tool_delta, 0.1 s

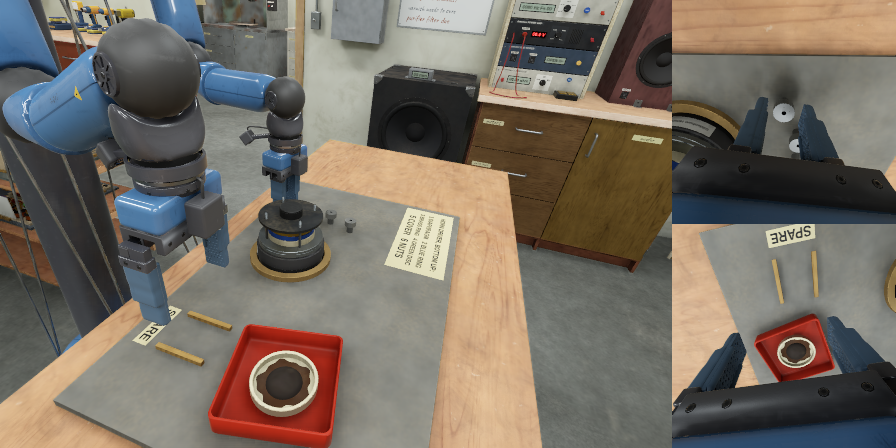R -148 282 320, 0 100 0, 34 0 94, 94. L -85 386 715, 0 100 0, 50 0 87, 37. Base. Camera 1287, 4 52 85, 100 -7 0

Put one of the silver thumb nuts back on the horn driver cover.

R500500500500500500500 L500500508 B500500500
